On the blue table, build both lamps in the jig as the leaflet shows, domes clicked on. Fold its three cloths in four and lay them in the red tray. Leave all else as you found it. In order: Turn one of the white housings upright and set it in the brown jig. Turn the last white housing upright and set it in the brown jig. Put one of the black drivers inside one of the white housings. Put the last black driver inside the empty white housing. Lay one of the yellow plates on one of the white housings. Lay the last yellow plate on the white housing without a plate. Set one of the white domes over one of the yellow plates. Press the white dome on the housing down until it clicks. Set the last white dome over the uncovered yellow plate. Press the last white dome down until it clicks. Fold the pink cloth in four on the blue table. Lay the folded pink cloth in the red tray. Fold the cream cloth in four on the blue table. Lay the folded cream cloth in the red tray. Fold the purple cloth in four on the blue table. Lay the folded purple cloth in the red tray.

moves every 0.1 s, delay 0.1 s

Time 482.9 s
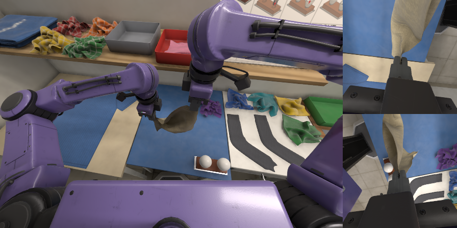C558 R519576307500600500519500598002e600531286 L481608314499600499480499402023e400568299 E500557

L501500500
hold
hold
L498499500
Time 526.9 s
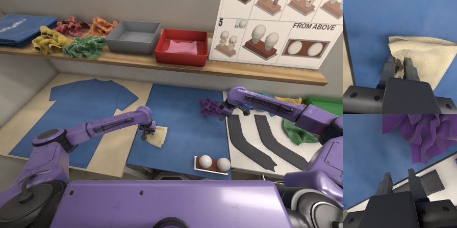C558 R582659346500600500552500586034e622573280 L468672324505600499598495481021e393603284 E500557

L503503499499501500495
L504503499
L504504499500500500494
L503504498500500500500
L503504498500500500495
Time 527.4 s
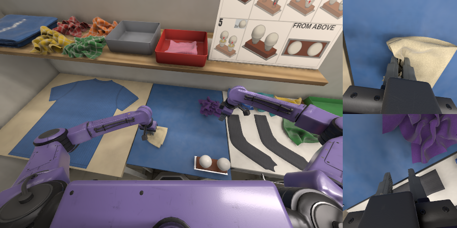C558 R582659346500600500552500586034e622573280 L469672324505600499598495481012e393603285 E500557

L503504498
L504504499499500501497
L504504498
hold
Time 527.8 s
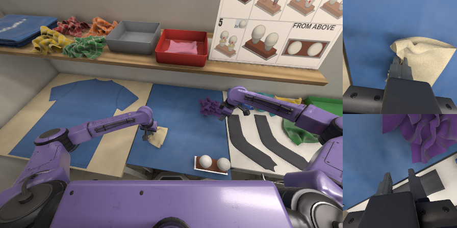C558 R582659346500600500552500586034e622573280 L470672324505600499598495481003e394603285 E500557

hold
hold
L502499499500500501500
L502494499500500502500
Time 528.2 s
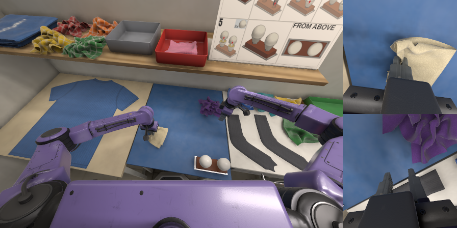C558 R582659346500600500551500586034e622573280 L470672324504600499598496481003e395603286 E500557

L504486499500500503500
L505478499501500503500e504493508
L507474498e504492508
L508474498500500502500e504492508
